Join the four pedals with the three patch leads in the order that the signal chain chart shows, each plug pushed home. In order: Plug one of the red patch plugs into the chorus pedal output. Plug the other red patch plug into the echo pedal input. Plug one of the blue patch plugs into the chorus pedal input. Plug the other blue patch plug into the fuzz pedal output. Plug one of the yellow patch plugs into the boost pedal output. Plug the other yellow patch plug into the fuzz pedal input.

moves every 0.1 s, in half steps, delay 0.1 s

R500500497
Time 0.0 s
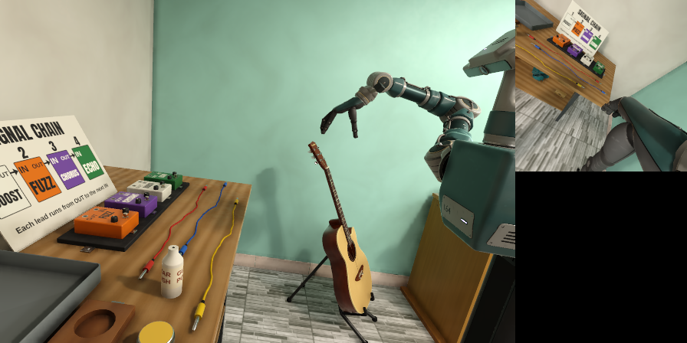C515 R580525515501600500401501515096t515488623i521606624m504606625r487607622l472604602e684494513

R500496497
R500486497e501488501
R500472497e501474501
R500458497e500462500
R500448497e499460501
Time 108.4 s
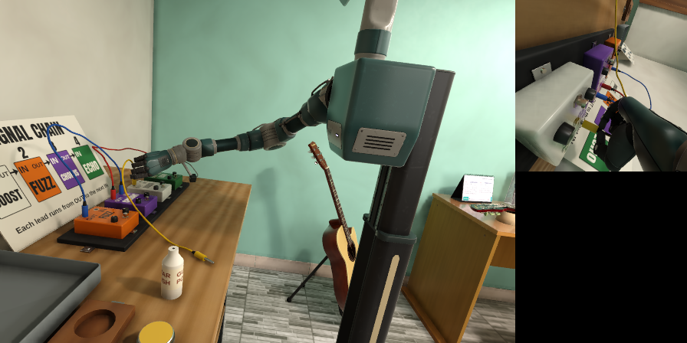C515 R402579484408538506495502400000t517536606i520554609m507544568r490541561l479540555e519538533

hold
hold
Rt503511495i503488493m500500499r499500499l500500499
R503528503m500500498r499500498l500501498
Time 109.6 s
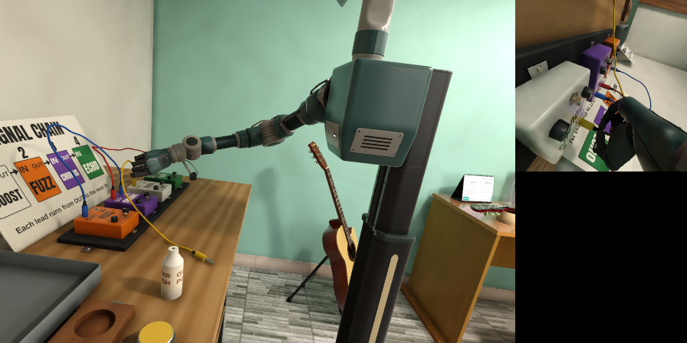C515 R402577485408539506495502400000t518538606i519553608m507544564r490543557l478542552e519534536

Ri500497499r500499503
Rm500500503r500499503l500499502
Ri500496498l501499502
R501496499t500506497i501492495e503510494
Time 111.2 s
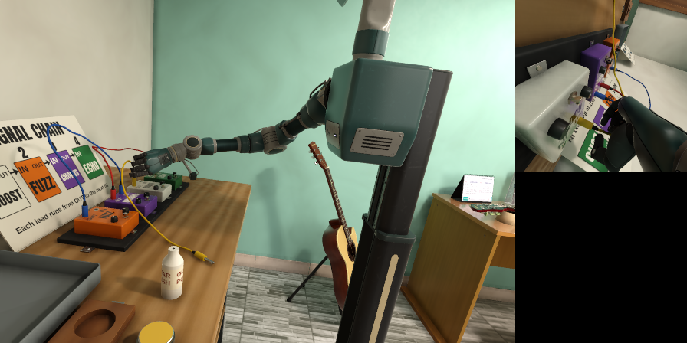C515 R402576485408539506495503400008t518531606i518564608m506544574r490541565l478540559e521541533

R508496497i500499500
R520494496
R538490494
R561482496500502497500
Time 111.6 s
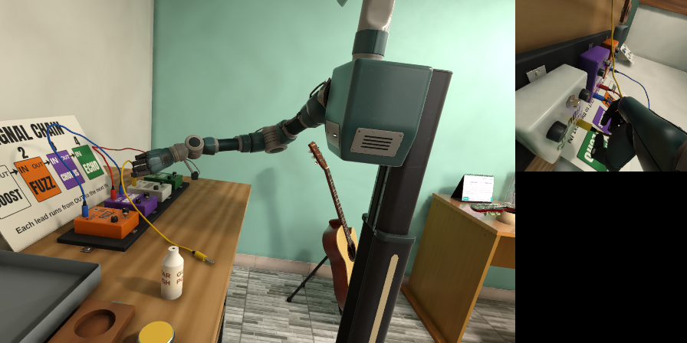C515 R404575484408539506495503400007t518531606i518563608m506544574r490541566l478540559e522540534

R576472494497504492500
R583454492494506483500e546460548
R582438491488508472500e548480533
R576438480484512464500
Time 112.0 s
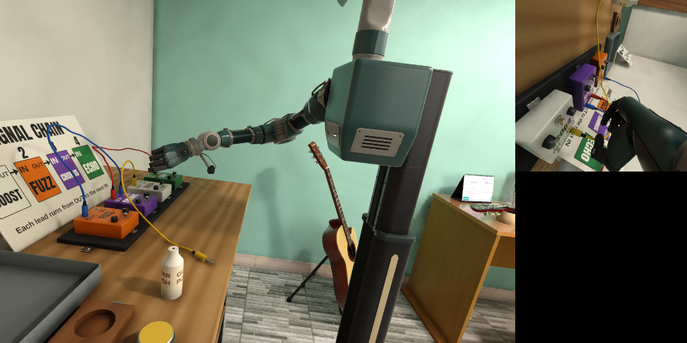C515 R420569484412547507492500400007t518531606i518563608m506544574r490541566l478540559e531532544

R569448460484514458500
R563468438484514455500
R558486425483514457500
R555500417484514458500
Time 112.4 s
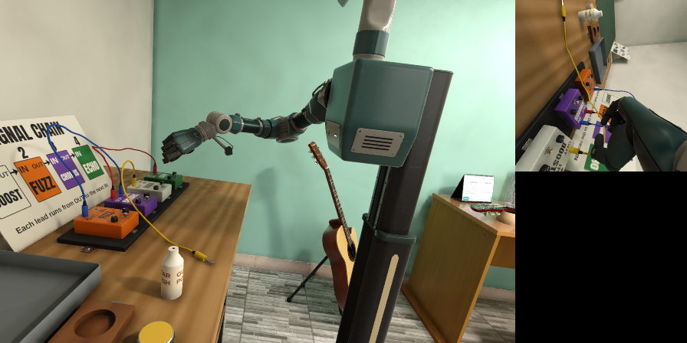C515 R435561475430571508482493402007t518531606i518563608m506544574r490541566l478540559e534531546

R554508411484514458500
R552512409484514461500
R550514407484512461500
R550516407484512461500
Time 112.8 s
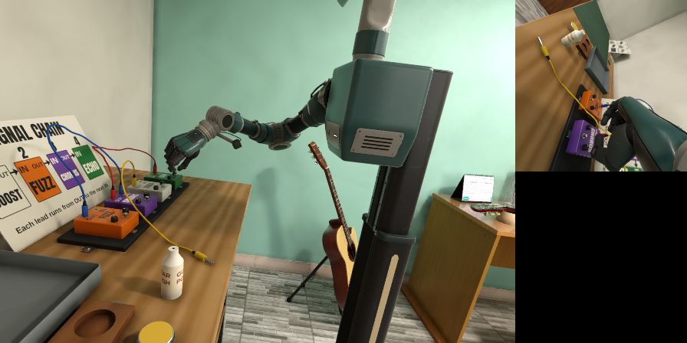C515 R446564456455589504469489405007t518531606i518563608m506544574r490541566l478540559e527537539

R547518408484512461500
R547520408484512461500
R549520409484512461500
R549524409486512460500
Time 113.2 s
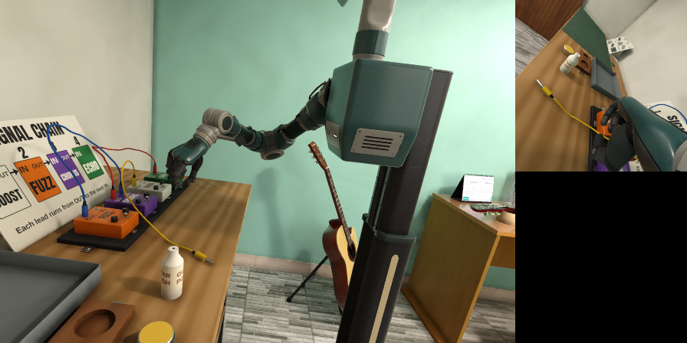C515 R457568437482598496458489410007t518531606i518563608m506544574r490541566l478540559e519545527

R547530410486512460500
R545538416484514461500
R543548420484514461500
R536560438486512462500
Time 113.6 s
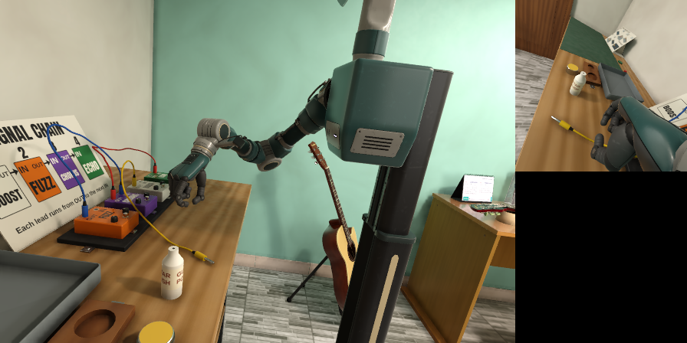C515 R468575419511598486447494416007t518531606i518563608m506544574r490541566l478540559e515553514

R522570458489510468500
R513570480490508475500
R507560493491506483500
R503542497495504490500
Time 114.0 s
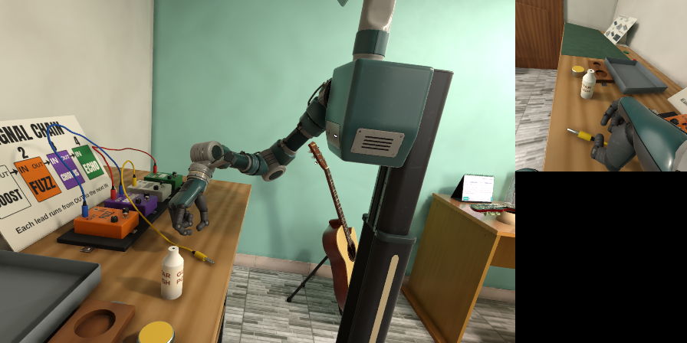C515 R473589411531592477440500420007t518531606i518563608m506544574r490541566l478540559e519560506

R501524499498502496500
hold
R501502499
R501500499500500500500
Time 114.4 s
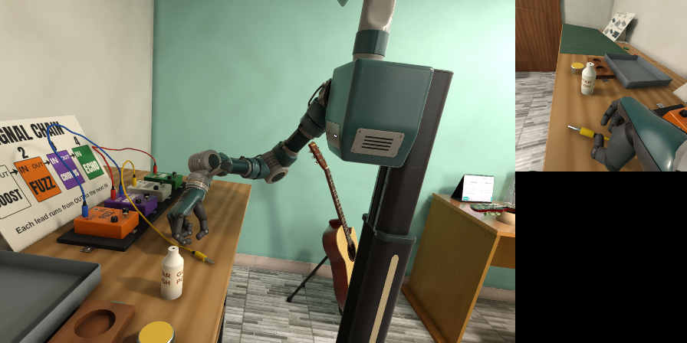C515 R473593411534591474439500421007t518531606i518563608m506544574r490541566l478540559e521562505

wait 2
R511504491500496500500
R525510479500490500500
R530520476500488500500
R523528483500492500500
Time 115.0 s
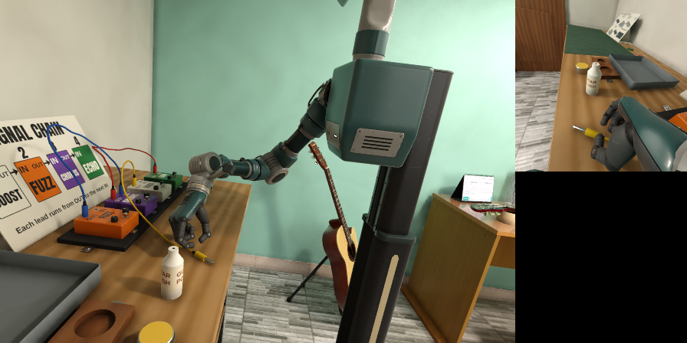C515 R476595408535590476443500418007t518531606i518563608m506544574r490541566l478540559e521563504

R514532491500496500500
R507528495501498501500
R504520496
R503516497500500500500
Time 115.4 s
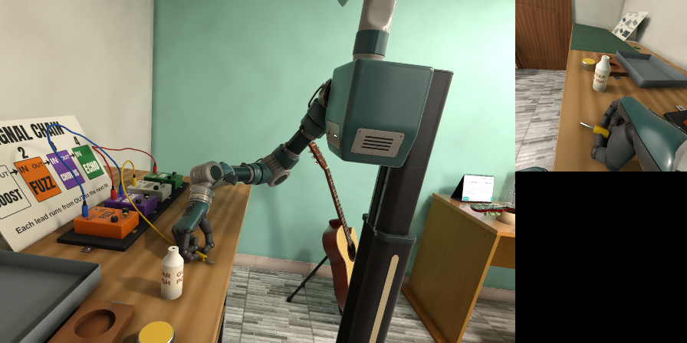C515 R478601407535591477446500416007t518531606i518563608m506544574r490541566l478540559e523564503

R501510499
hold
hold
Rt500503500i500497500
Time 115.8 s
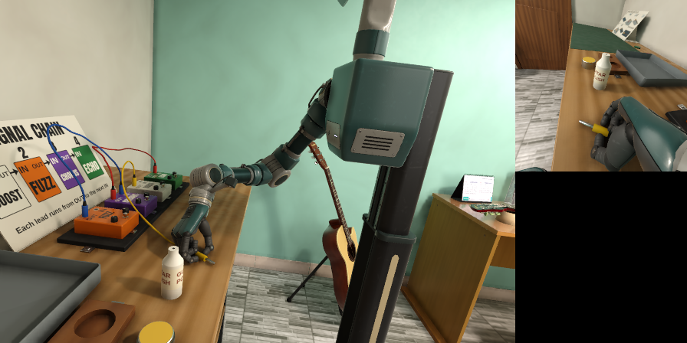C515 R478602407536591477445500416007t518531606i518563608m506544574r490541566l478540559e523564502

Rt499504500i500495500
hold
Rt499499500i500496500
Rt500500499i500499499
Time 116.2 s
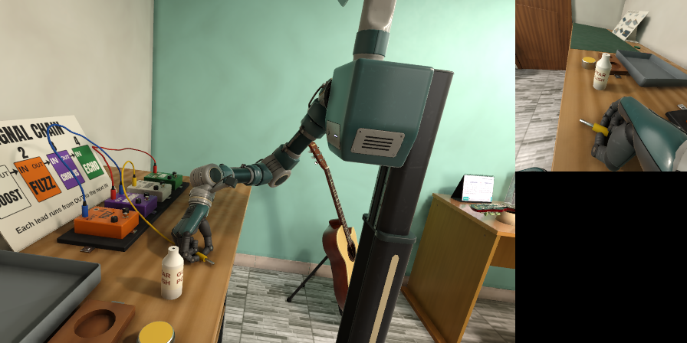C515 R478602407536591477445500416003t518533606i518560608m506544574r490541566l478540559e523564502

Rt500503498i500497498m500500498r500500498l500500499
Rt501506498i501496498m500500497r500500497l501500497
Rm500500497
Ri501495498m500500497r500500497l501501498
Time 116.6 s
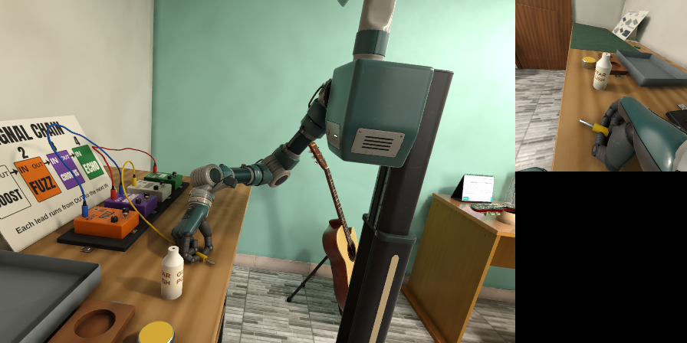C515 R478602407536591477445500416002t518534605i518559607m506544572r490541564l479540558e523564502

Rt500505498m500500497r500500497l500500498
Rm500500497l500500498
Rm500500497r500500497l500500498
hold
Rt500507497i501493497m500500497r500501497l500501498
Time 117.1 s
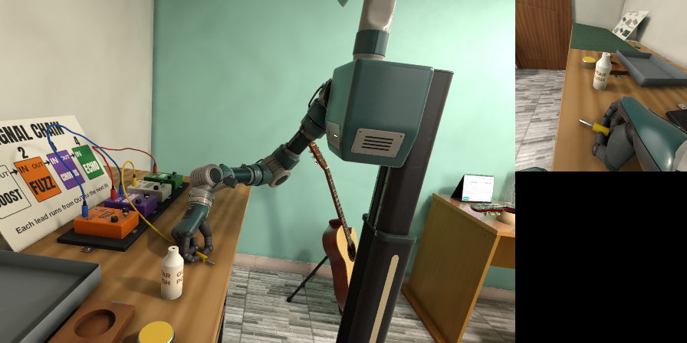C515 R478602407536591477445500416002t518534605i519559607m506544567r490541560l479540554e523564502

R503500500t501511495i502489495m500500497
R501494499t501512495l500501498
R501482499t501512494i502488494m500501498r499501499
R500466497t501508496i501492496r499501499l500501499
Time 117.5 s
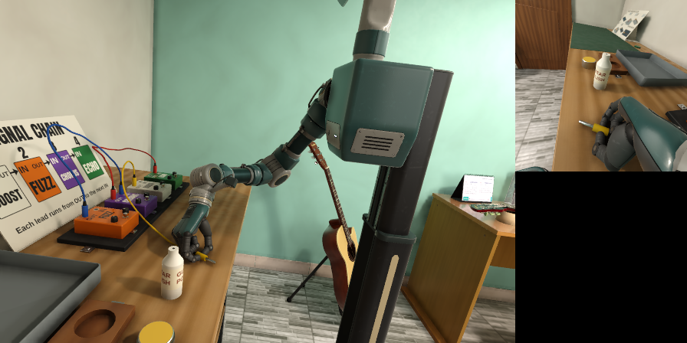C515 R478601407536591477445500416001t518535606i519558607m506544564r490541557l478541552e523564503

R497450500502500504500t501504498i501495498
R489432503503498508500i501495498r500501499
R475414507503494514500t501505498
R464404510505492521500t501506497i501494497
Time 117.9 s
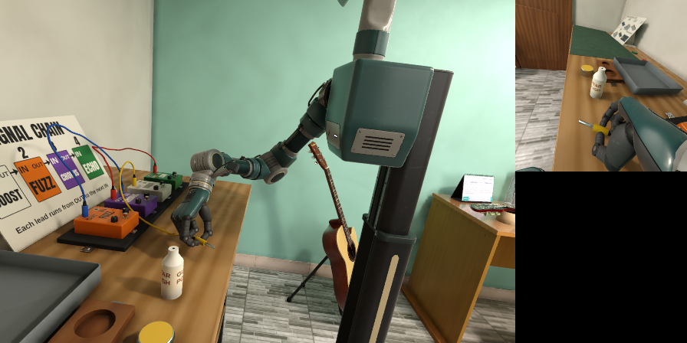C515 R476590408532592478446499416002t518534606i519558608m506545563r490543556l478542551e520562504

R457400512508492527500
R450404513508492529500i501495498
R437416518508490532500t500506498
R427430523510488534500
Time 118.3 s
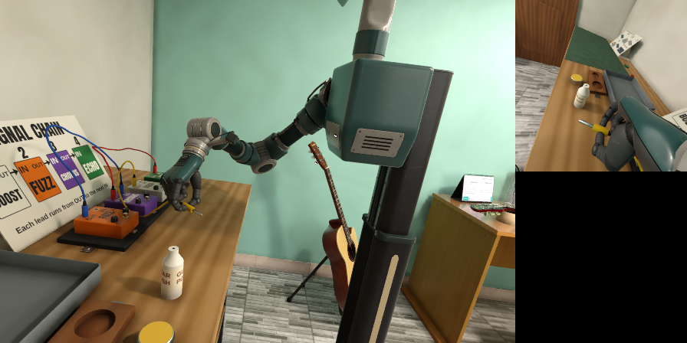C515 R465570411514598485452493412002t518534606i519558608m506545563r490543556l478542551e510554505

R419444526510488536500
R413458529511488538500
R409470531511488538500t501506497i500494497
R408476532511488538500t501507496i501493496
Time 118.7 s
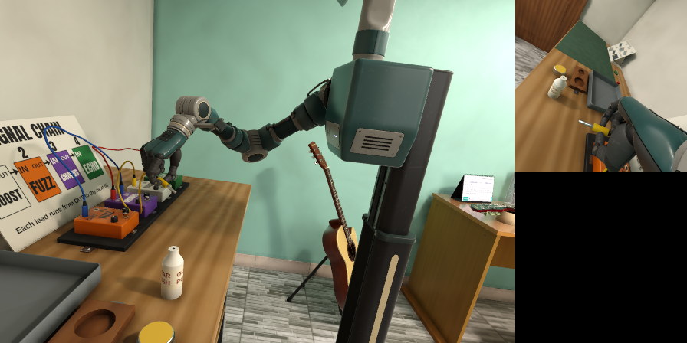C515 R446559417489599493463489408002t518534606i519558608m506545563r490543556l478542551e502545506

R408480532509488538500t501509496i501491495
R408484532510488539500t502510495i502490495
R409488531512488541500t502511494i502489494
R413494529512488543500t502513494
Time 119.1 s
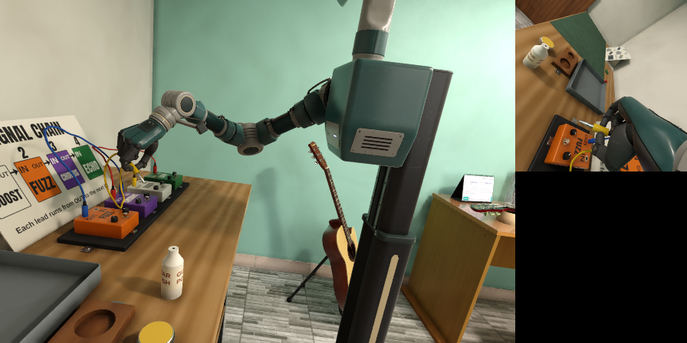C515 R425555425463593497475487404002t518535606i518557607m506545563r490543556l478542551e498539507

R420504524512486546500
R429516521512484549500
R443528515513484550500
R456540509515484552500
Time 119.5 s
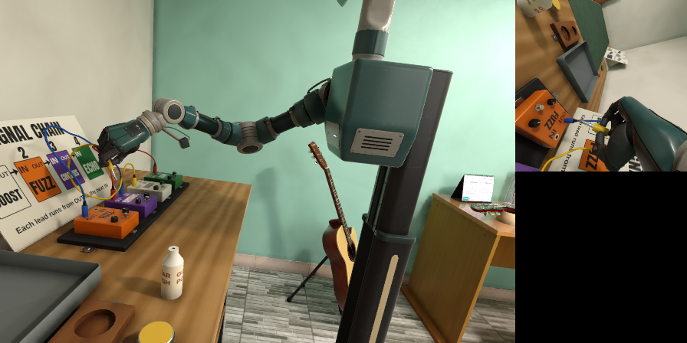C515 R407556430434576499489489401001t518535606i518558607m506545563r490543556l478542551e497538508

R472546501513484550500
R483546498512486543500
R490538496508490535500
R494528497507492528500t501508496i502492496
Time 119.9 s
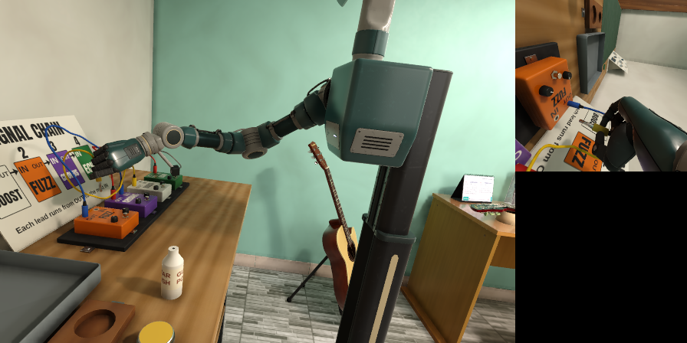C515 R400565431414550497502497400001t518535606i518558607m506545563r490543556l478542551e501543509

R497518497505494515500t501505498i501495498
R500508497502498507500
R503502497500500503500
Ri501495497
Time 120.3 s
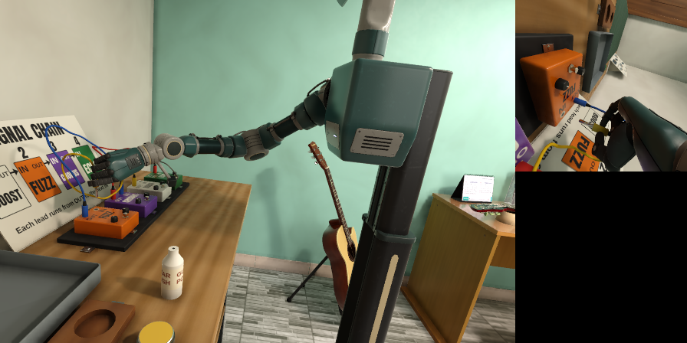C515 R399568431409541495505500400002t518534606i519558608m506545563r490543556l478542551e502544509

hold
R501498499
hold
R501500499
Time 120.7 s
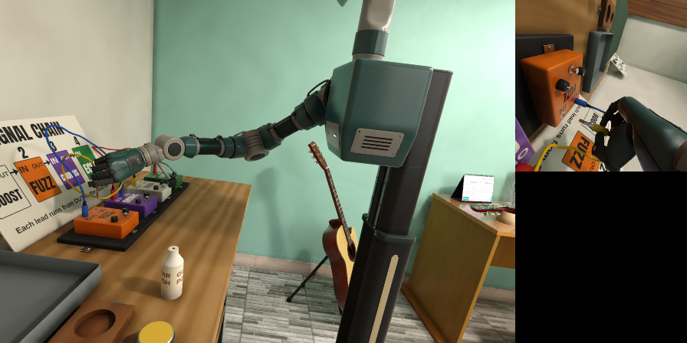C515 R399568431409541495505500400002t518534606i519558608m506545563r490543556l478542551e503544509

R501512499
R500524500
R500528497
R500522497
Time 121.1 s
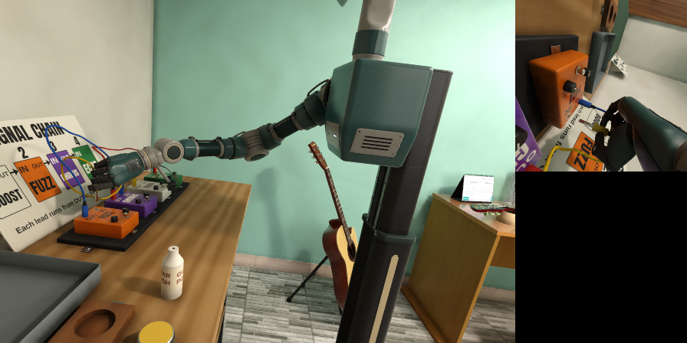C515 R398571431409541495505500400002t518534606i519558608m506545563r490543556l478542551e503544509

R503514497
R503508497
hold
hold
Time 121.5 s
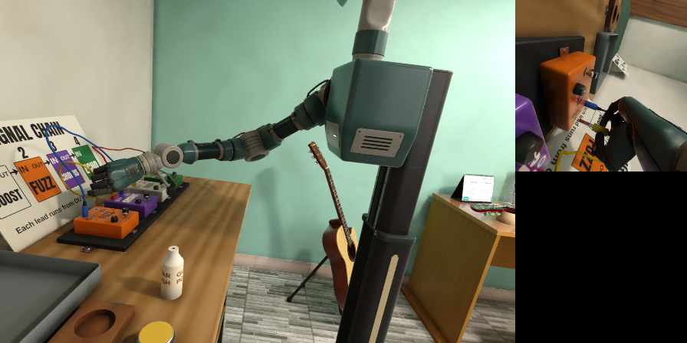C515 R398575431409541495505500400002t518534606i519558608m506545563r490543556l478542551e503545508

hold
R501504499
R501510499
R501514499
R503514497
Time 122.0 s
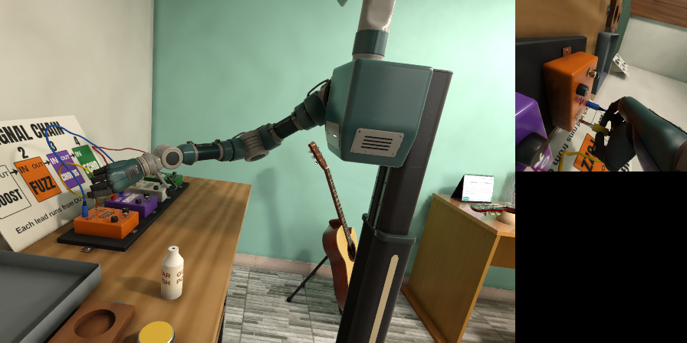C515 R398575431409541496505500400002t518534606i519558608m506545563r490543556l478542551e502545508

hold
R503502497
R503500497
hold
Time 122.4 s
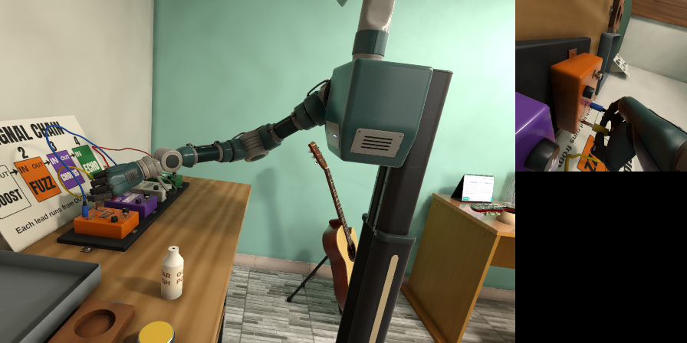C515 R398578431409541495505500400002t518534606i519558608m506545563r490543556l478542551e502545507

hold
hold
R507506498
R510514498
R508518497
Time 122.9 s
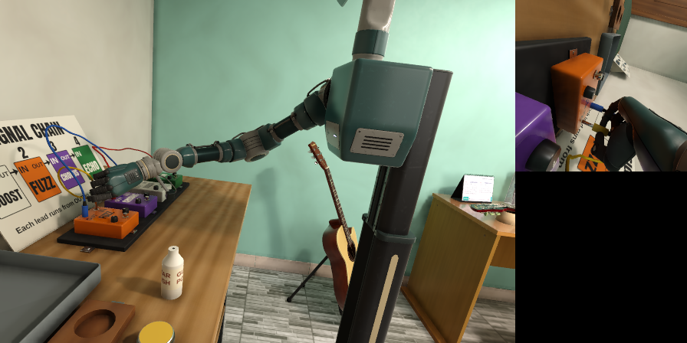C515 R398578431409541495505499400002t518534606i519558608m506545563r490543556l478542551e502545507

R506518497t501504498i501496498
R504512498t501501499i500498499
R503504500t501499500i500501500
R501500499t501498500i500502500
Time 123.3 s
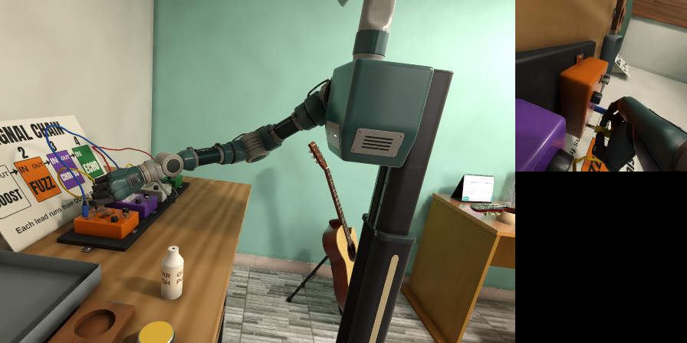C515 R399581431409541495505499400002t518534606i519558608m506545563r490543556l478542551e503546507

R501498499t500497501i500502500
Rt500497500i500503500
Rt499496500i499505500m500500502r500499501l500499501
Rm500499506r500499502l500500503
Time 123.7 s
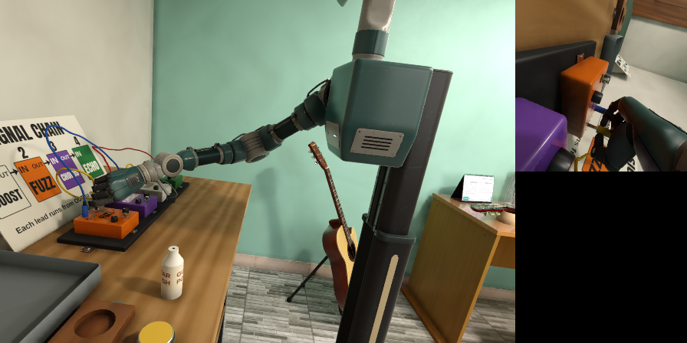C515 R398581431409541495505500400006t518532606i519560608m506545563r490543556l478542551e503546507

Rm500498507r500498506l500499504
Rm500499507r500499504l501498506
Rm500500505r500498504
R503486497r500498503l500500502
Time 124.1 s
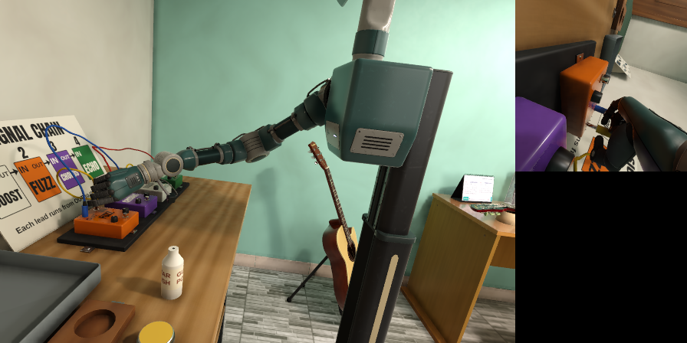C515 R398581431409541496505500400011t518528606i518565608m506543570r490541561l478540556e503546507

R503474497t500503500i500498500m500500502r500500505l500499502
R503466497t500503499i500498499m500500501r500501503
R503466497t500502500i500498500m500500501r500501502
R501476499t500502499i500498499
